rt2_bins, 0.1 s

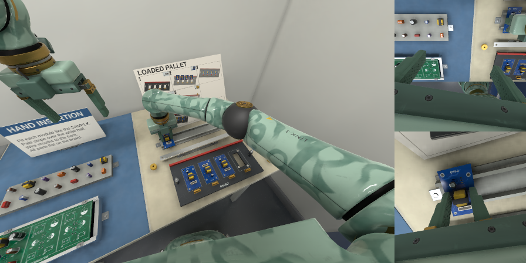R 542 62 34, 0 0 -100, 22 -97 0, 31. L 456 243 288, 0 0 -100, 0 -100 0, 110. Base. Head -10 50. Camera 153 -13 521, 63 -11 -77, -17 -98 0

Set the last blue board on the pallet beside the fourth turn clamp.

0 128 128 128 128 127 128 255 128 128 128 128 128 128 0 128 128 128 128 128
